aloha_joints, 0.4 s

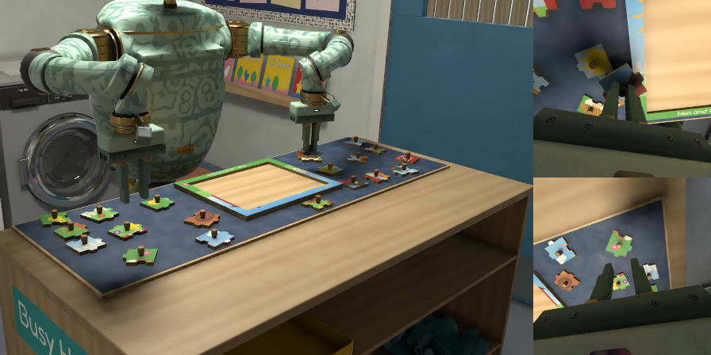R joints 102 51 -85 60 -131 117 -25, 596 -446 145, 0 0 -100, -9 -100 0, 28. L joints 99 44 -94 112 -125 104 12, 464 184 84, -1 0 -100, -39 -92 0, 12. Torso joints 264. Base. Camera 1514 -1017 560, -67 66 -34, 70 72 3
[1.730, 0.769, -1.639, 1.952, -2.184, 1.821, 0.217, 0.11, 1.774, 0.883, -1.490, 1.044, -2.287, 2.036, -0.434, 0.26, 0.264, 0.000, 0.000, 0.000]

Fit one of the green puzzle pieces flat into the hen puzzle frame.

[1.738, 0.362, -1.643, 1.617, -2.155, 1.809, 0.099, 0.00, 1.693, 0.879, -1.449, 1.058, -2.287, 1.974, -0.257, 0.26, 0.264, 0.000, 0.000, 0.000]
